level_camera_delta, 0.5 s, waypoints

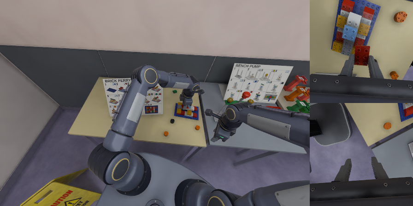R 306 585 225, 0 100 0, 50 0 87, 46. L 209 700 489, 0 100 -1, 1 -1 -100, 31. Base. Camera 828, 0 81 59, 100 0 0

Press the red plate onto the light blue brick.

R500500500 L550512532501525500490 B500500500
